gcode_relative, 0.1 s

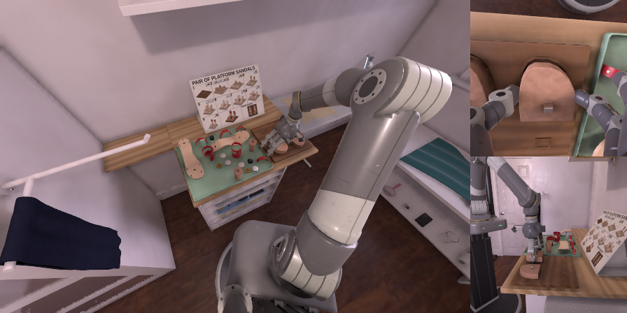R 607 14 58, -2 10 -99, -57 82 9, 73, tips 0 -51 176, 30 95 176, 0 46 178, -30 97 176. Camera 11 168 757, 56 9 -82, 15 -99 0

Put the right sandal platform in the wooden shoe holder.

G91 G1 X-0.4 Y0.0 Z-1.9 A0.0 B0.0 C0.0 S57.8
